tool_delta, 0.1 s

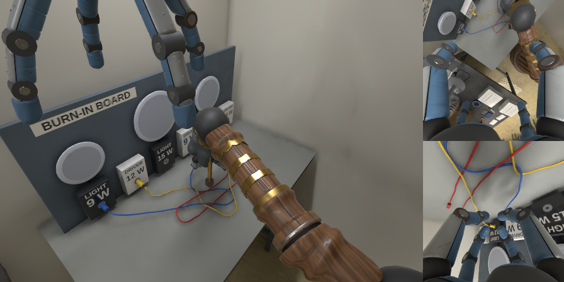R 7 508 596, 1 80 59, -69 -42 58, 34, tips 0 -27 179, 27 0 179, 0 27 179, -26 0 179. L -100 115 278, 0 100 0, 73 0 69, 195, tips 0 110 179, 110 0 179, 0 -110 179, -110 0 179. Camera 616, 1 60 80, 100 -2 0

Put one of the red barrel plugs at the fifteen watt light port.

R461488523510495514501t500500500i500500500m500500500r500500500 L500500500
